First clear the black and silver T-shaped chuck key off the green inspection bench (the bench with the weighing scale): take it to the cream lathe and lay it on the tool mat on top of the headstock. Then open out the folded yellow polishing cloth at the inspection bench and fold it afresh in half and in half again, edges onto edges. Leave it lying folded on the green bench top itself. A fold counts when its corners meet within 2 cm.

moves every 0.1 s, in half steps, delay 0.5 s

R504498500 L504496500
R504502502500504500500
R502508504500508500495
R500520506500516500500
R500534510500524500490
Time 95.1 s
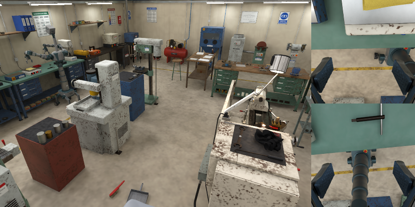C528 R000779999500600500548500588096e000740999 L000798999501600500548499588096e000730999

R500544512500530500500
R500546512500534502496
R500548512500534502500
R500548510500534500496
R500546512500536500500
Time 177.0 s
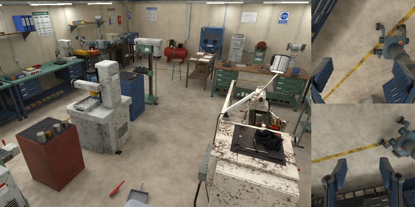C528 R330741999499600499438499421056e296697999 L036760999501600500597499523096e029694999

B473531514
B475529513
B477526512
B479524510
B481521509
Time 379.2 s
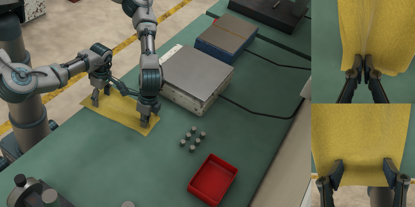C546 R473732477500600500453500412067e421662419 L517732450500600500546500589002e500649524

L483458517e512476520
L481460519
L483460519
L486470514
L491480508
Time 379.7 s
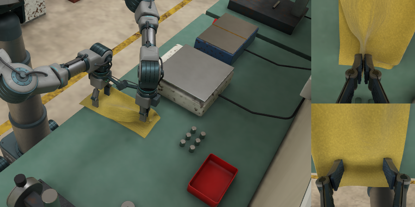C546 R473732477500600500453500412067e421662419 L515722452501600500546500589002e503644529

hold
L498494500
hold
hold
hold
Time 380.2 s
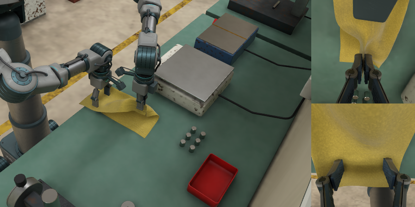C546 R473732477500600500453500412067e421662419 L511714457500600500546500589002e505640535

hold
L499500504
L502502510
L507506517
L512508522
L512512522
L512516520
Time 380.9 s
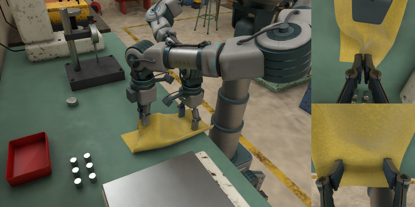C536 R525637407499600500449500586067e502566481 L488617385500600500552500415002e558544349

L505518485499502498500
L500520487
L496520493500500500500
L495520494
L497514497
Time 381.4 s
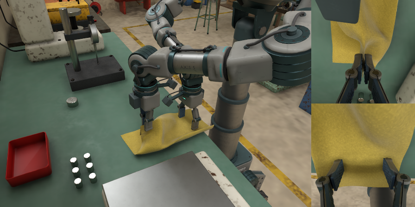C536 R525637407499600500449500586067e502566481 L491620380500600500552500415002e561544347

L499508498
L498502501
hold
hold
hold
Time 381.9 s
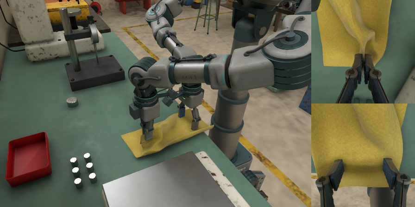C536 R525637407499600500449500586067e502566481 L490626376501600500552500415002e562547349

hold
hold
hold
R500496503499500498503 L500498506
R501494504 L495500510
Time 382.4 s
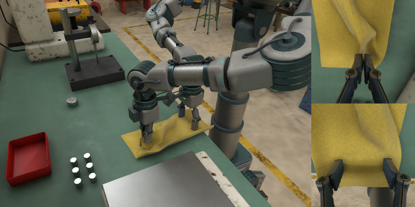C536 R525637407499600500449500586067e502566481 L490627376500600500552500415002e561548349

R501488504 L489504518
R501482504500500500491 L483506523
R499480508 L480506525
R499482514498500501483 L478508524
R499488517 L483508520
R497496518500500500500 L487506516
R499508511 L492504509
R501516507 L497500505
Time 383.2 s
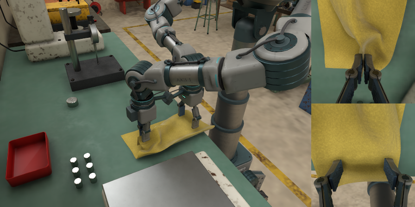C536 R525635407500600500449500586070e501565482 L488629379501600500552500415002e559549351

R501516504
R501510502
R501504502
R503502503500500500497
R503502503499500498496
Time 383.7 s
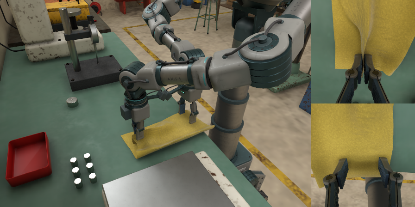C536 R525634410500600500449500586053e500566485 L483631383500600500552500415002e554551356

R501502502499500498490
R501502502499500498505
R503504503499500498509
hold
R501502504500500500497
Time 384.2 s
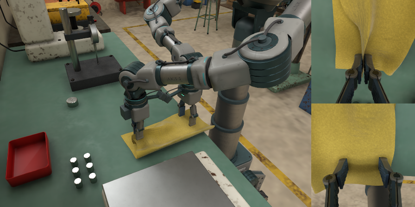C536 R525636410499600500449500586050e500566485 L483631383500600500552500415002e554551356

hold
hold
R501500502499500498497
R501500502499500498495
hold
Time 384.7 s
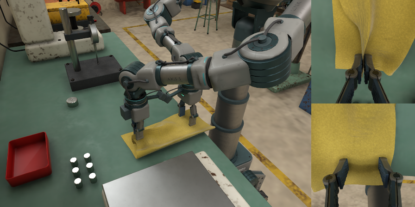C536 R525636410500600500449500586051e500566485 L483631383500600500552500415002e554551356

R503500503499500498496
hold
R501500502497500500497
hold
R503500503500500500496
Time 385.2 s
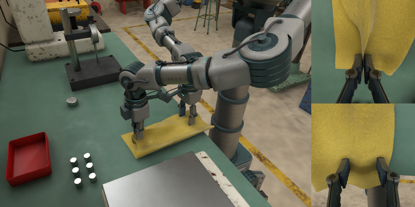C536 R525636410500600500449500586046e500566485 L483631383500600500552500415002e554551356

hold
R501500502499500498497
hold
R503500503499500498494
hold
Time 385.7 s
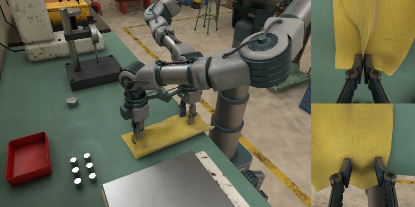C536 R525635410499600500449500586037e500566485 L483631383500600500552500415002e554551356

R500500503500500500494
R501500504
R503500503500500500490
R503500503500500500490
R501500502499500498493
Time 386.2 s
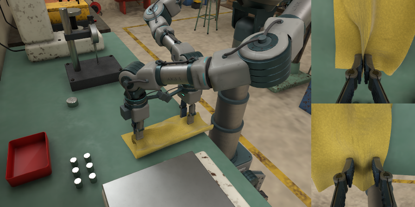C536 R525635410500600500449500586026e500566485 L483631383500600500552500415002e554551356

hold
R503500503
R501500504500500500495
R500500503
hold
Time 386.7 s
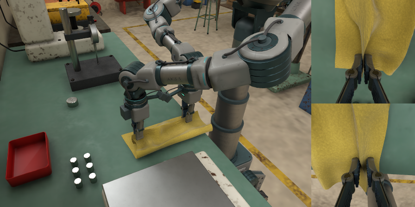C536 R525635410500600500449500586009e500566485 L483631383500600500552500415002e554551356

hold
hold
hold
R501494502 L500494500
R503486497500502500500 L499490498500502500500
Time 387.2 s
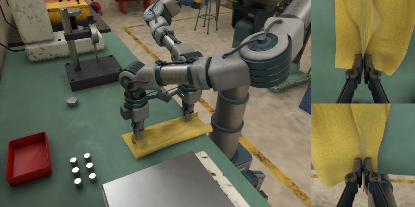C536 R525635410500600500449501586002e500566485 L483631383500600500552500415002e554551356

R505472493 L496482495500504500500
R508462491500504500500 L496472493500506500500
R513456484498504501500 L498466489500506500500
R514454477498504501500e501478473 L501466483500506500500
R518452472497502500500 L506464479
R520454465497500497500 L509462477
R523456459495500497500 L512462471
